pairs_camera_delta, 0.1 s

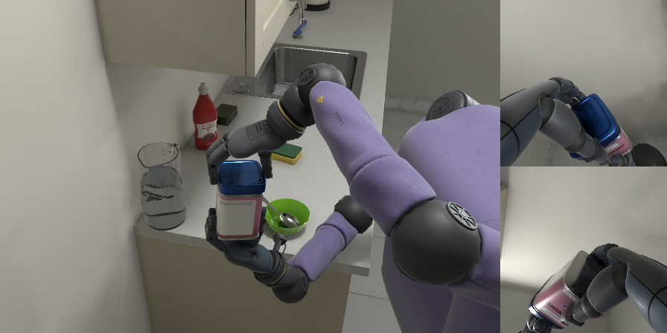R -20 87 909, 0 -81 -58, -99 9 -13, 69, tips 17 -1 107, 26 84 106, 7 84 106. L -15 10 859, -12 75 65, 98 -3 21, 76, tips 17 6 106, 26 -86 107, 7 -86 107. Camera 929, 0 -81 -58

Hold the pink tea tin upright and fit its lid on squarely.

R: position x=+0 y=+2 z=+1 rotation rx=+0.1 ry=+0.0 rz=-0.1 grip=-15 thumb thumb_x=+1 thumb_y=+30 thumb_z=+0 index index_x=+0 index_y=-29 index_z=-3 middle middle_x=+0 middle_y=-18 middle_z=+0 | L: position x=+0 y=-1 z=-1 rotation rx=+0.0 ry=+0.1 rz=+0.0 grip=-15 thumb thumb_x=+2 thumb_y=-35 thumb_z=+1 index index_x=+0 index_y=+25 index_z=-1 middle middle_x=+0 middle_y=+14 middle_z=+1
